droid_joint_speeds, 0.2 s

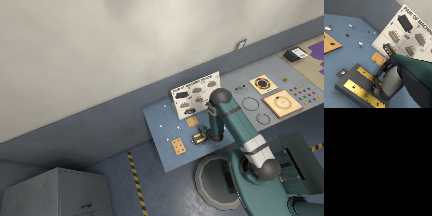R joints 69 64 135 -56 8, 205 -328 45, 8 2 -100, 25 -97 0, 2, tips 18 34 107, 19 57 108, 7 45 64. Torso joints 878. Base. Camera 409 46 1205, 6 -50 -87, -98 12 -13

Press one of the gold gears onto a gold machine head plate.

[0.00, 0.05, -0.04, -0.01, 0.00, 1.00, 0.000, 0.000, 0.000, 0.000, 0.000, 0.000, 0.000, 0.000, 0.000, 0.000, 0.000, 0.000, 0.00]
